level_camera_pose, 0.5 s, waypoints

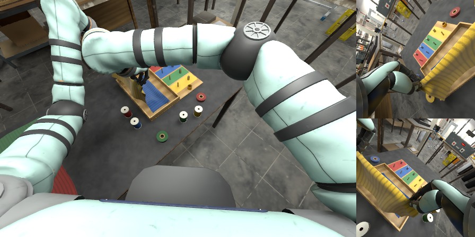R -147 369 335, -24 97 2, 67 15 73, 0, tips 14 38 103, 18 47 107, 2 39 105. L -282 369 483, -25 97 2, -67 -16 -73, 0, tips 14 -39 102, 19 -45 106, 4 -35 103. Base. Camera 583, -1 90 44, 100 1 0
R463592334476597502567515573000t500500500i500500500m500500500 L430592371475597502433484427000t500500500i500500500m500500500 B500500500

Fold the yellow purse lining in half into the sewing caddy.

R463599334476597502568516572000t504529482i497472485m503491494 L430599371475597502433484428000t503473482i496526485m501507495
